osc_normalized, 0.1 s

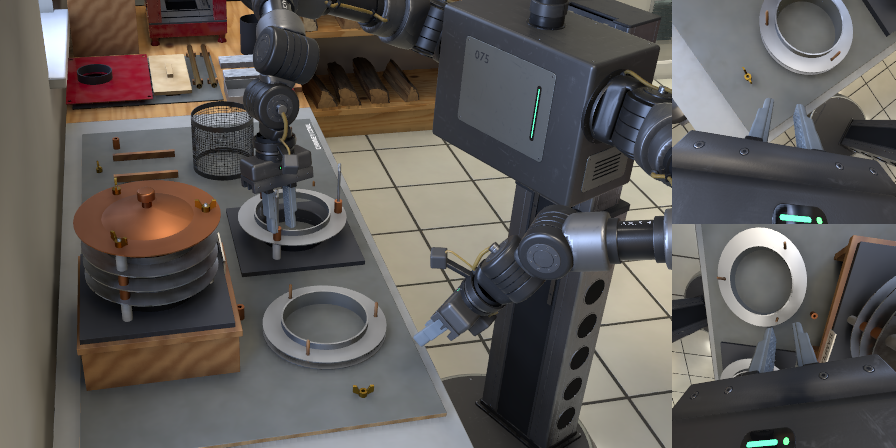R 561 -70 203, 1 16 -99, 100 -6 0, 24. L 476 216 121, 20 -55 -81, -94 -35 0, 28. Base. Camera 1291 1017 1019, -52 -67 -53, -80 60 3

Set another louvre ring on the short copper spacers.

[0.037, 0.083, -0.137, -0.042, -0.003, -0.003, 0.57, 0.000, 0.000, 0.000, 0.000, 0.000, 0.000, 0.49, 0.000, 0.000, 0.000]
